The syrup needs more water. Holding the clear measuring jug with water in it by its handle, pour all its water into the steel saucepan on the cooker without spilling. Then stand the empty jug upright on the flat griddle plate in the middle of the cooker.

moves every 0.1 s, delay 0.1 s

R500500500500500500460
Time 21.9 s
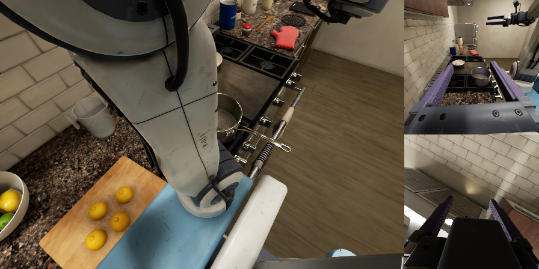C555 R513522371441508580426536443080e491500279 L420546292561508579580490440080e437500219

R498502500499499499460 L496500498500498500500
R495506500499497497460 L488500495500496500500
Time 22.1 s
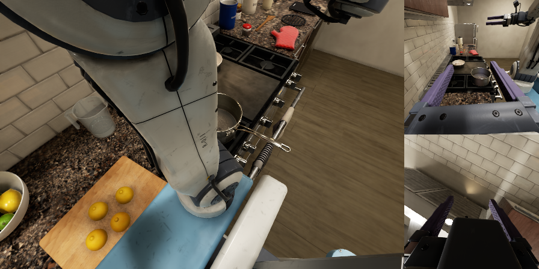C555 R513522371441508580427536443047e491500279 L419546292560508579580490440080e437500219

R489512501498493494487 L477500489500491500500
R483518501497490492500 L465500483500487500500
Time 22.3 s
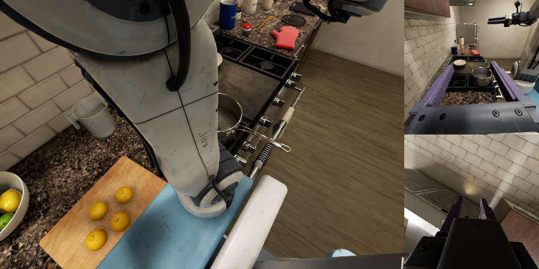C555 R511524371439510579429537440034e492500280 L417546291557508582582490443080e437500218

R477524502496487488500 L458500477500484500500
R472529502496484486500 L455500473500482500500
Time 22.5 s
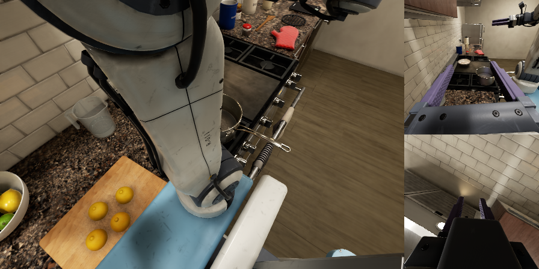C555 R508527371435515574435540435034e494500280 L410546287550508586586490451080e437500217

R468532503496483483500 L460500475500484500500
R467534503496483482500 L469500479500487500500
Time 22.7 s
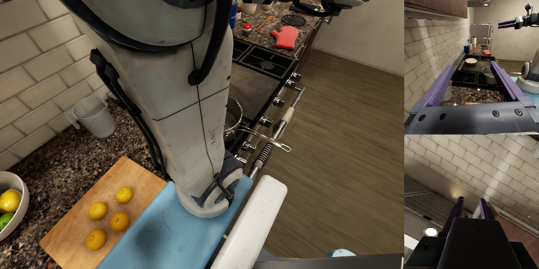C555 R504531372431521569443543430034e495499280 L404546284543508590590489457080e436500216

R466534503497483481500 L480500486500492500500
R465535502498484481500
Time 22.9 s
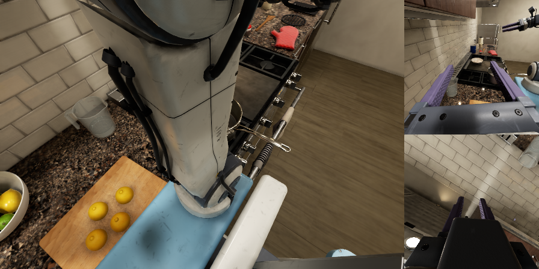C555 R497538372427532560457547423034e498499281 L399546280536508593593490465080e436500215

R465536502498484481500 L496500497500498500500
R464537501498485480500
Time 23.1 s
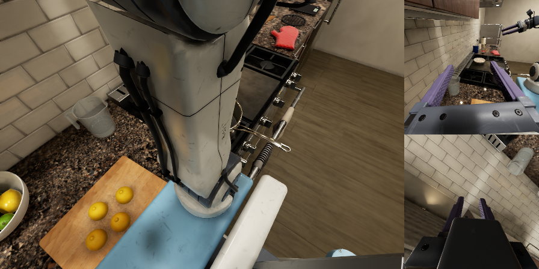C555 R492544373425540553470550419034e499499281 L398546280535508593593489466080e436500215

R464537500499485479500
R465537499499485479500
